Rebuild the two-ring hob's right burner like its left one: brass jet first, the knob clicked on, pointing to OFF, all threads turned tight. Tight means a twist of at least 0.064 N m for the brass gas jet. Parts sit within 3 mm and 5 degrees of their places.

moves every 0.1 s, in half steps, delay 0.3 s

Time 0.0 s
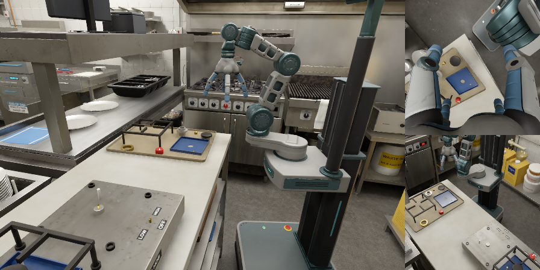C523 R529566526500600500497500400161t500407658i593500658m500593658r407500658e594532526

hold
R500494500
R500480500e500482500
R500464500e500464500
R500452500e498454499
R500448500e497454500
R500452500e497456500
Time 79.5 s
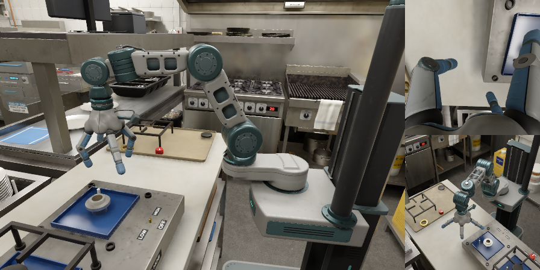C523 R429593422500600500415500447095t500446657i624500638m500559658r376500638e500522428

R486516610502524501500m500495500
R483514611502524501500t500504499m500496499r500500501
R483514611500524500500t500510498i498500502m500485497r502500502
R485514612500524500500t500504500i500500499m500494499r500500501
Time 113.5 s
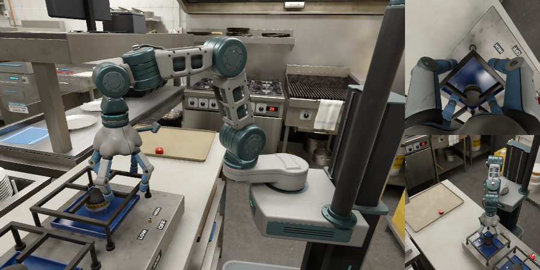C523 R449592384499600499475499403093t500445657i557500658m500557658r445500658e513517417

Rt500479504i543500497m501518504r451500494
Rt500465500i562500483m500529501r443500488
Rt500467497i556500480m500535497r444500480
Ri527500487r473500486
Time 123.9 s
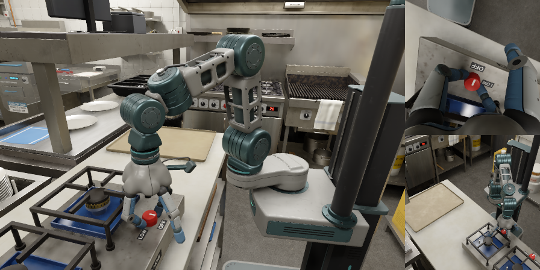C523 R469605366499600499439499420026t500477655i597500656m500522656r402500656e522515409

hold
hold
hold
R500484500
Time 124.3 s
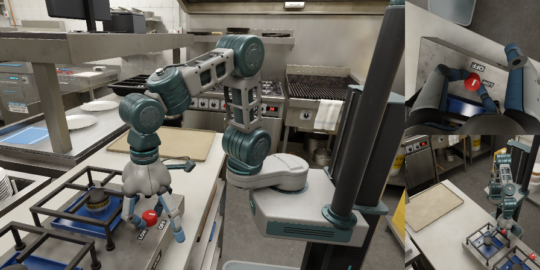C523 R469605366500600500439500420026t500477655i597500656m500522656r402500656e522515409

R500470500
R500462500
R502460501
R500464500
R500470500
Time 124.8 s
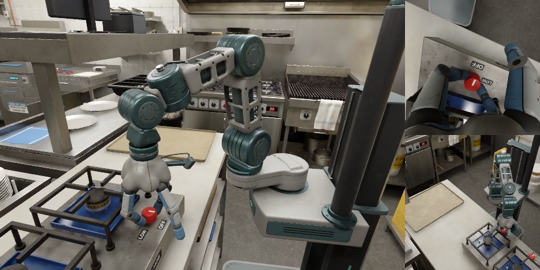C523 R469602366500600500439500420026t500477655i597500656m500522656r402500656e523515409

R500482500
hold
hold
hold
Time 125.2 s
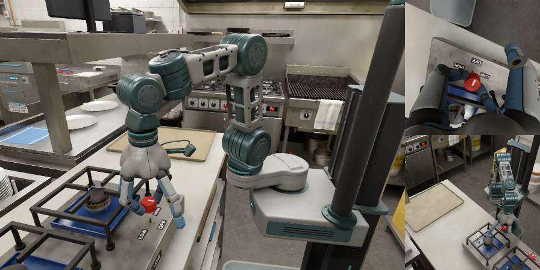C523 R469595366500600500440500420026t500477655i597500656m500522656r402500656e524514410

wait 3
R500516500500502500500
R502530501
R502540501
R502538501
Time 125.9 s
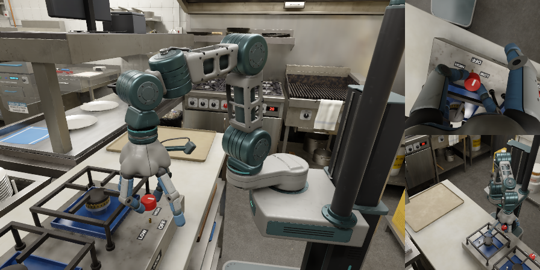C523 R469593366500600500440500420026t500477655i597500656m500522656r402500656e525514411

R500532500
R500524500
R500518500
R500516500
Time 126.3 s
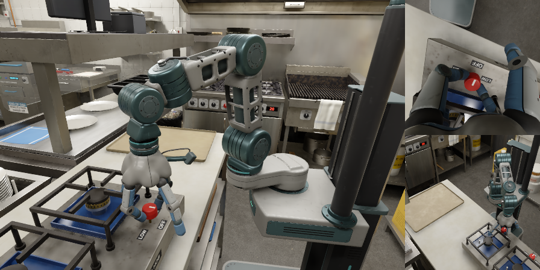C523 R469601367500600500439500421026t500477655i597500656m500522656r402500656e523515410

R500518500m500450456
R502520501
R502528501
R502536501m500451458
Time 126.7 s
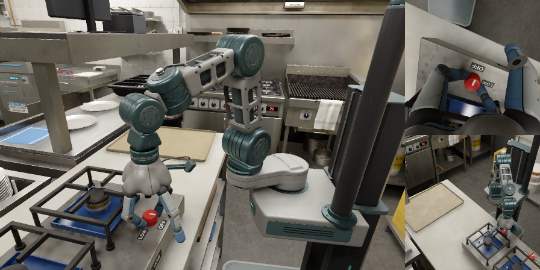C523 R469605366500600500439500421026t500477655i597500656m500522656r402500656e522515409

hold
hold
R500526500
R500518500
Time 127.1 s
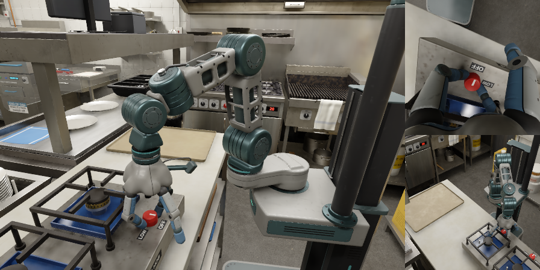C523 R469605366498600499439498421026t500477655i597500656m500522656r402500656e522515409

R502512501
R502508501
R502506501
hold
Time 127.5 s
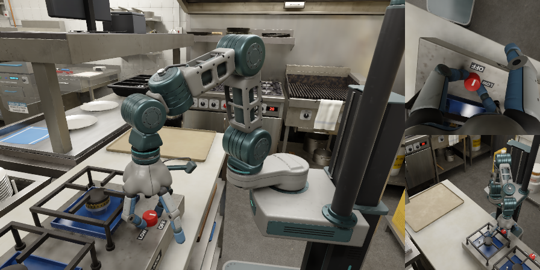C523 R469605366499600499439498421026t500477655i597500656m500522656r402500656e522515409

hold
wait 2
R502490501
R502474501
R500460500
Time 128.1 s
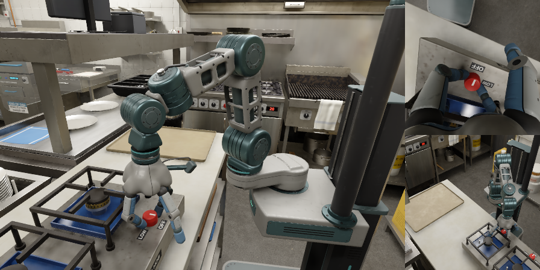C523 R469605366499600499439499421026t500477655i597500656m500522656r402500656e523515409

R500456500
R500460500
R500466500
R500480500
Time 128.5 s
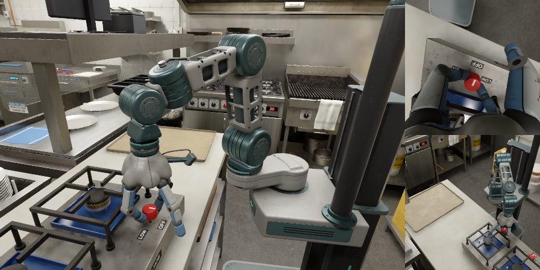C523 R469599367499600500439499421026t500478655i597500656m500522656r402500656e524515410

hold
hold
hold
hold
